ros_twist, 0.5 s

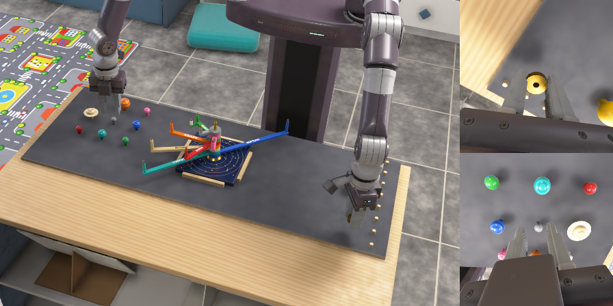R 422 -452 82, 0 1 -100, 25 -97 -1, 31. L 578 291 64, 1 1 -100, -89 -45 -2, 28. Base. Camera 1634 268 1156, -72 -21 -67, -32 95 5

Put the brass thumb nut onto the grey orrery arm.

right_twist: {linear: {x: 0.000, y: -0.001, z: 0.000}, angular: {x: 0.00, y: 0.00, z: 0.00}}
right_gripper: {position: 0.031}
left_twist: {linear: {x: -0.065, y: -0.199, z: 0.087}, angular: {x: 0.00, y: 0.00, z: 0.03}}
left_gripper: {position: 0.000}
cmd_vel: {linear: {x: 0.000, y: 0.000}, angular: {z: 0.000}}
